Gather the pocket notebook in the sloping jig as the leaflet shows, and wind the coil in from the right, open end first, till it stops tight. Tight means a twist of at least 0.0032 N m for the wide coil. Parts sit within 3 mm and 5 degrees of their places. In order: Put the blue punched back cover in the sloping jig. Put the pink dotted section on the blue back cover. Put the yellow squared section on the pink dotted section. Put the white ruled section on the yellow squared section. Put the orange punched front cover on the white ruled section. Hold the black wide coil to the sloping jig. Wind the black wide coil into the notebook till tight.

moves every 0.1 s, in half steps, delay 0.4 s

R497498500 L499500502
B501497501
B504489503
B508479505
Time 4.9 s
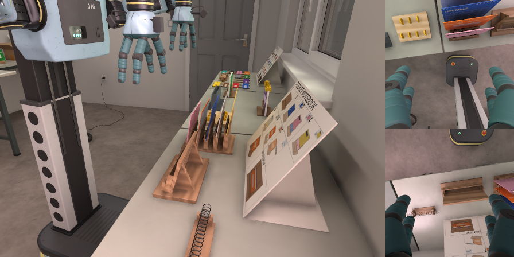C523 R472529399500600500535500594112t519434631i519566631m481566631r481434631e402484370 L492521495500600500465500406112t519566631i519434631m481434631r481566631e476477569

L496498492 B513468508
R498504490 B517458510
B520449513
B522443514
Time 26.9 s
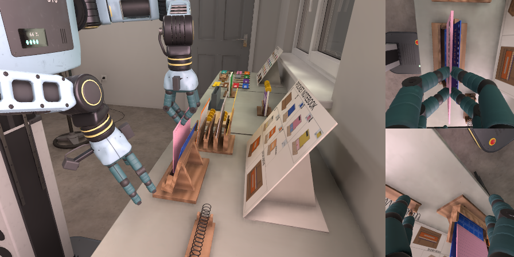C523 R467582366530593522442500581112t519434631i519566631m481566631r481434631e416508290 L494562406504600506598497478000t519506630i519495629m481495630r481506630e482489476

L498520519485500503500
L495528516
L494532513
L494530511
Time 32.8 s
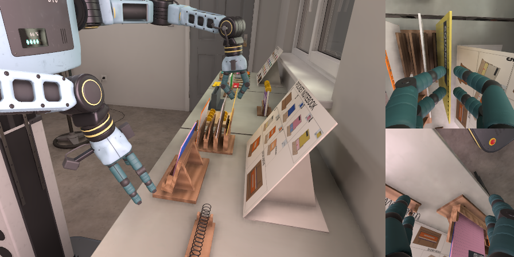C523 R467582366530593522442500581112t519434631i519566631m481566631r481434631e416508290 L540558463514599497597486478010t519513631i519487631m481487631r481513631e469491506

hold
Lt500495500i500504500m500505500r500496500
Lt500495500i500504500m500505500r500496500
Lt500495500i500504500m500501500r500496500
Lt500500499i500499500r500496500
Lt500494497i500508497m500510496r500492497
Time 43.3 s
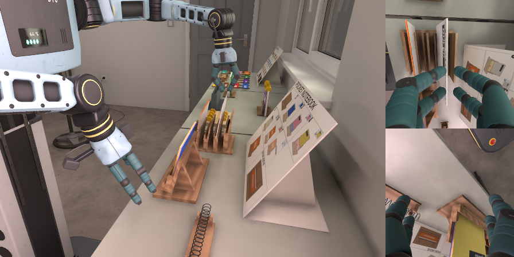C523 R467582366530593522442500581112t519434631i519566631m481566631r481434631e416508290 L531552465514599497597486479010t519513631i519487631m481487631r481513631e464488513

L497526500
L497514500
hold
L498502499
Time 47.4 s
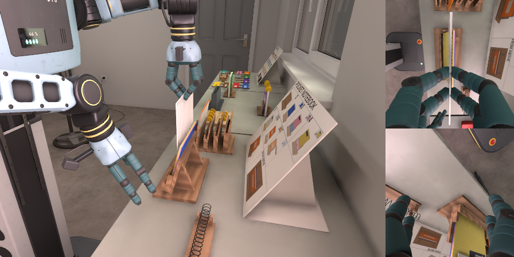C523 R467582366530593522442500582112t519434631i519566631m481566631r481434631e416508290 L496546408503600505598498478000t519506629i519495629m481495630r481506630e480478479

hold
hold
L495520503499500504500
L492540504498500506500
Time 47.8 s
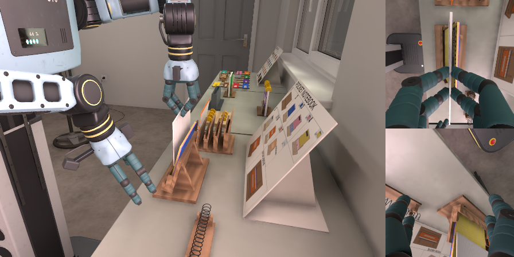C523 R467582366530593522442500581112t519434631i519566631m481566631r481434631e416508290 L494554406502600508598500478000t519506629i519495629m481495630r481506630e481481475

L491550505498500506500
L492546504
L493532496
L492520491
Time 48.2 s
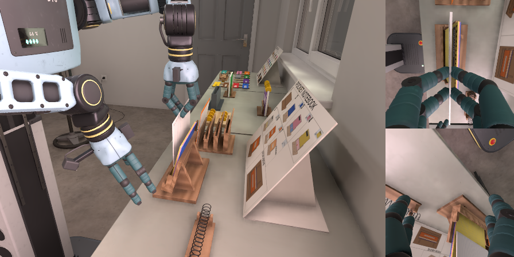C523 R467582366530593522442500581112t519434631i519566631m481566631r481434631e416508290 L494555406501600508598501478000t519506629i519495629m481495630r481506630e481482474

L495514496494500501500
L498514506490500502500
L499516514485500503500t500476485m500536472r500463469
L496520517485500503500
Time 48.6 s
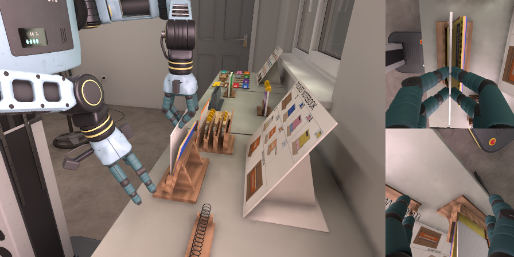C523 R467582366530593522442500581112t519434631i519566631m481566631r481434631e416508290 L493563406499600508598503478000t519506629i519495629m481495630r481506630e482486474

L495528516
L493534512
L494532508
L495524506
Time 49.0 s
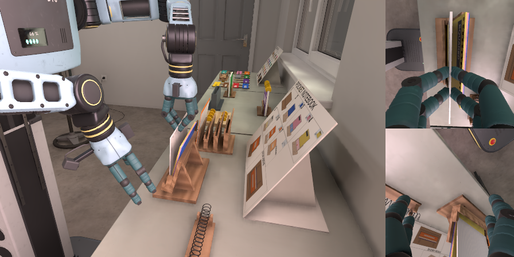C523 R467582366530593522442500581112t519434631i519566631m481566631r481434631e416508290 L493565406498600503598503478000t519506629i519495629m481495630r481506630e482487476

L496512505
hold
hold
hold
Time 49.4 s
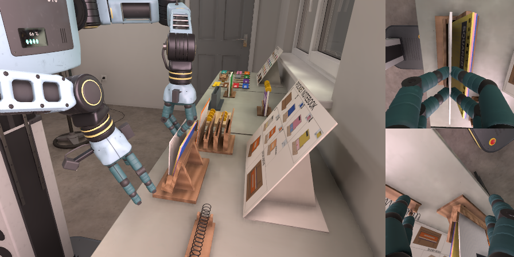C523 R467582366530593522442500582112t519434631i519566631m481566631r481434631e416508290 L492570408497600500598503478000t519506629i519495629m481495630r481506630e481490480

hold
hold
L499500502
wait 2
L500498503t500487493i500520488m500520488r500478486
L500494503t500500499i500501500m500499500r500500501
L502488501t500502500i500498500m500498500r500502500
L503482500t500504500i500496500m500496500r500504500
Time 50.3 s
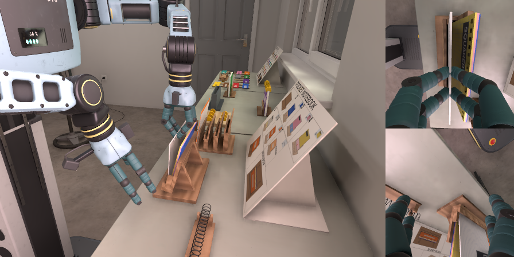C523 R467582366530593522442500581112t519434631i519566631m481566631r481434631e416508290 L492571408497600499598503478000t519506629i519495629m481495630r481506630e481491480

L508476499
L514470499
L515454504m500498500r500502500
L516442518498500499500t500501500i500498500m500497500r500502500
L519442552499500492500t500502501i500497501m500497501r500502501
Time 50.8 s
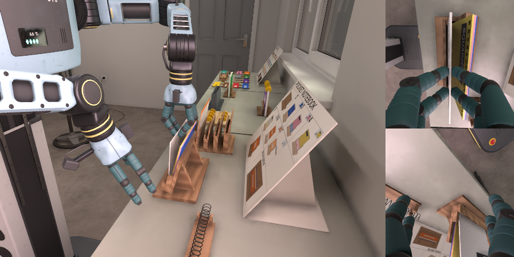C523 R467582366530593522442500581112t519434631i519566631m481566631r481434631e416508290 L492570408497600499598503478002t519509630i519491630m481492630r481509631e481490480

L526454588497500485500t500502501i500497501r500502500
L532470616498500480500t500502501m500498501e456480608
L536482633498498477500r500501500e442490618
L538492637498498480500e436500610
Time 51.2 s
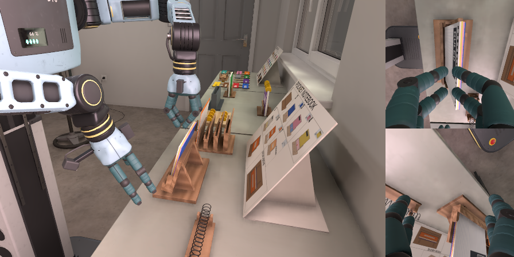C523 R467582366530593522442500581112t519434631i519566631m481566631r481434631e416508290 L495562410497600499598502478005t519511630i519490630m481489630r481511630e481488482

L540500638500500484500i500499500e430510605
L540506638e428514591
Re503496500 L541508637501500496500
L538512634
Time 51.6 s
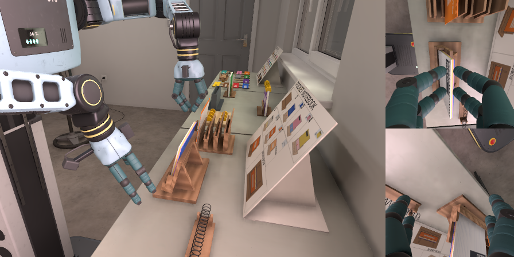C523 R467582366530593522442500581112t519434631i519566631m481566631r481434631e416508290 L501557428508600497597491479009t519513631i519487631m481487631r481513631e474484497

L537512626
L529514606
L523510583
L512506551
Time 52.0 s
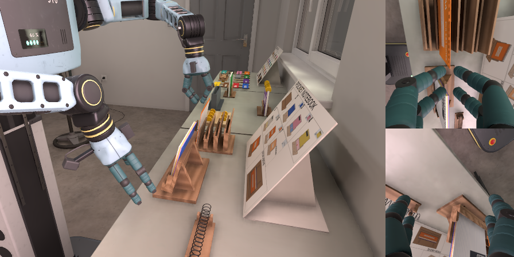C523 R467582366530593522442500581112t519434631i519566631m481566631r481434631e416508290 L508558450514599496597486479010t519513631i519487631m481487631r481513631e463486514

L505502525
hold
hold
L498498499
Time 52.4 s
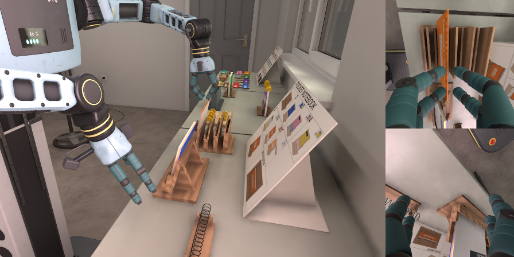C523 R467582366530593522442500581112t519434631i519566631m481566631r481434631e416507290 L513560467513599496597486479010t519513631i519487631m481487631r481513631e454489522

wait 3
L497498497
L498496496
hold
L498498499
hold
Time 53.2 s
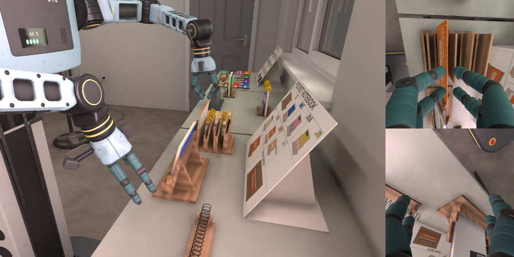C523 R467582366530593522442500581112t519434631i519566631m481566631r481434631e416507290 L514561469514599497597486479010t519513631i519487631m481487631r481513631e452489523

hold
L497518500
L497536500
L497548500
L497546500
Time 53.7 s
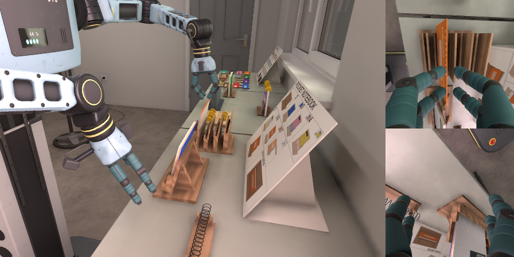C523 R467582366530593522442500581112t519434631i519566631m481566631r481434631e416507290 L514560469514599497597486479010t519513631i519487631m481487631r481513631e453489523

L498536499
L497526500
L497516500
hold
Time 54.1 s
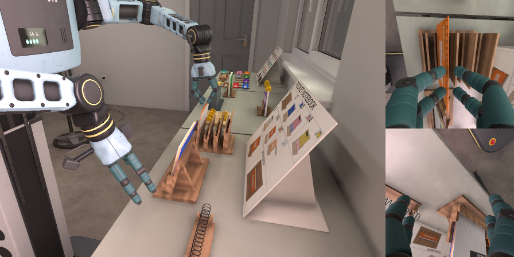C523 R467582366530593522442500581112t519434631i519566631m481566631r481434631e416507290 L514567469513599497597486479010t519513631i519487631m481487631r481513631e454491522

L498502499
hold
hold
Lt500496500i500504500m500505500r500496500
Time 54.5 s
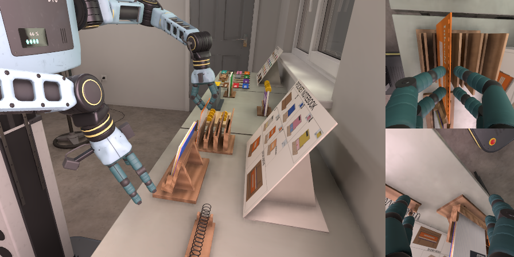C523 R467582366530593522442500581112t519434631i519566631m481566631r481434631e416507290 L514570469513599497597486479010t519513631i519487631m481487631r481513631e454491521

hold
Lt500496500i500504500m500505500r500496500
Lt500496500i500504500m500505500r500496500
Lt500496500i500504500m500505500r500496500
Lt500496500i500504500m500501499r500496500
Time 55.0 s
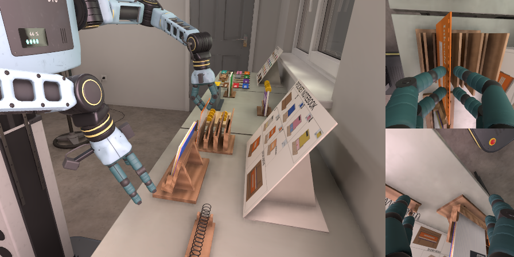C523 R467582366530593522442500581112t519434631i519566631m481566631r481434631e416507290 L514571469514599497597486479007t519511631i519488631m481488631r481512631e455491521

Lt500499500i500501500m500503499r500499500
Lt500489494i500517491m500519490r500483491
Lt500479487i500531479m500533478r500469479
Lt500473481i500538468m500540467r500462468
L500484500502500504500i500536470r500463469
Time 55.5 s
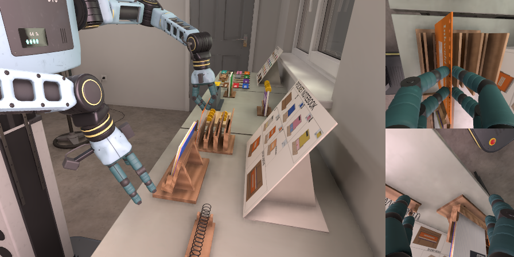C523 R467582366530593522442500581112t519434631i519566631m481566631r481434631e416507290 L514571469514599497597486479000t519507631i519492631m481492632r481508631e455491521

L504462498503500513500i500535471m500538468
L505432494503500518500t500475483i500535472m500538469
L504406488503500518500
L500384482504500514500
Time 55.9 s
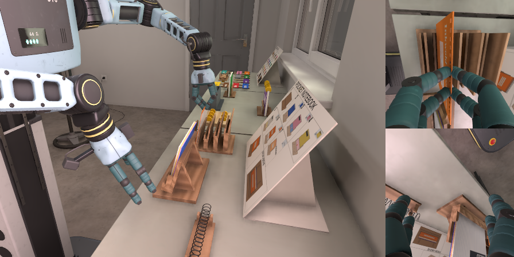C523 R467582366530593522442500581112t519434631i519566631m481566631r481434631e416507290 L514571469513599497597487479000t519506630i519495629m481495630r481506630e455491521

L494368472502500510500
L487370456e518456478
L477388430502500504500
L468418404
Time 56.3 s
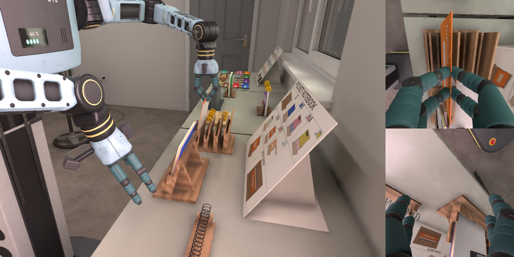C523 R467582366530593522442500581112t519434631i519566631m481566631r481434631e416507290 L514560468504600499598495478000t519505630i519495629m481495630r481505630e457489520

L458452381502500501500
L454478370501500498500
L452494363
L452498363500500497500e553472416
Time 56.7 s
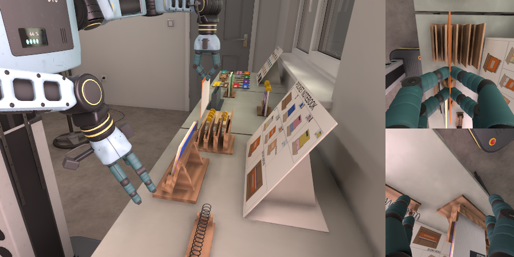C523 R467582366530593522442500581112t519434631i519566631m481566631r481434631e416507290 L512541460501600500598499478000t519505630i519495629m481496630r481505630e459483517

L450500361e552470405
L451504364500500497500
L449514366
L455538381501500498500
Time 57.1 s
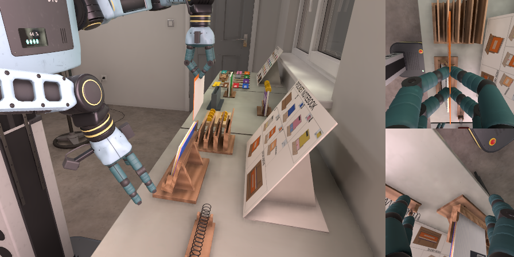C523 R467582366530593522442500582112t519434631i519566631m481566631r481434631e416507290 L506536439502600501598498478000t519505630i519495629m481496630r481505630e467478507

L464568408507500501500
L475586439509500502500
L483588463510500503500
L490566481
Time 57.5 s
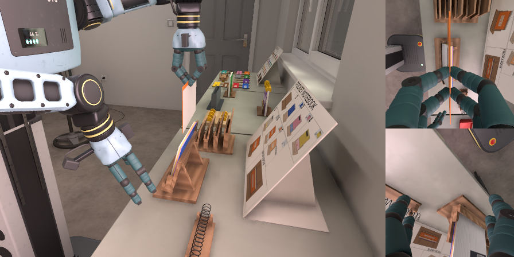C523 R467582366530593522442500582112t519434631i519566631m481566631r481434631e416507290 L498538417503600502598497478000t519505630i519495629m481496630r481505630e475474491

L494540492
hold
hold
hold
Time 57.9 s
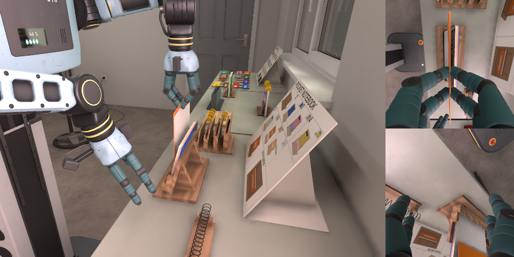C523 R467582366530593522442500582112t519434631i519566631m481566631r481434631e416507290 L494551407502600508598500478000t519505630i519495629m481496630r481505630e480477477

hold
hold
hold
L499500504
hold
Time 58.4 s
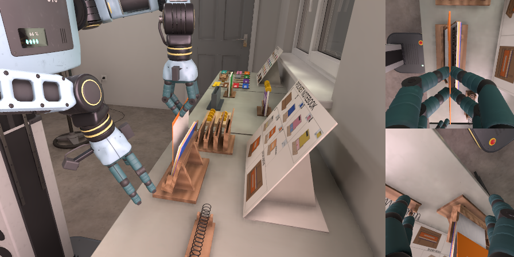C523 R467582366530593522442500581112t519434631i519566631m481566631r481434631e416507290 L494554406502600508598500478000t519505630i519495629m481496630r481505630e481479474

Lm500536470r500463468
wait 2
L495518503499502502500
L492538504497504503500
L489550504496504505500
L490546502497502503500
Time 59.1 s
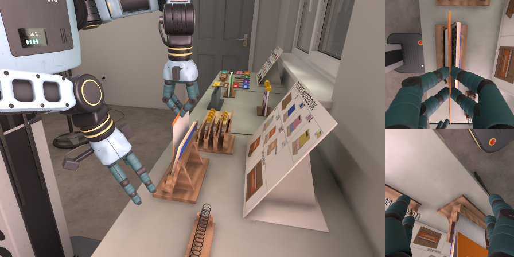C523 R467582366530593522442500581112t519434631i519566631m481566631r481434631e416507290 L494554406502600508598500478000t519505630i519495629m481495630r481505630e481480475

L493532496
L495520491
L495514496494500501500
L498512506490500502500
